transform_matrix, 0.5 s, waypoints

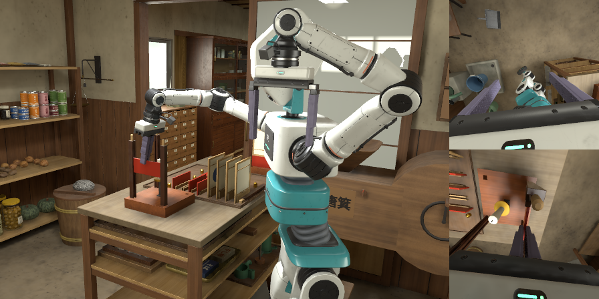R 604 -210 210, 19 -11 -98, 52 85 0, 5. L 179 400 431, 0 0 -100, 87 -50 0, 128. Base. Camera 345 1310 604, -4 -97 -22, -100 3 3
right matrix: -0.834 0.519 0.187 0.604 0.507 0.855 -0.108 -0.210 -0.216 0.005 -0.976 0.210; gripper: 0.005
left matrix: 0.501 0.866 0.000 0.179 0.865 -0.501 -0.004 0.400 -0.004 0.002 -1.000 0.431; gripper: 0.128
base: 0.000 0.000 0.000

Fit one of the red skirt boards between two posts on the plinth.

right matrix: -0.834 0.519 0.188 0.604 0.508 0.855 -0.106 -0.210 -0.216 0.007 -0.976 0.129; gripper: 0.000
left matrix: 0.501 0.865 0.000 0.179 0.865 -0.501 -0.004 0.400 -0.003 0.002 -1.000 0.431
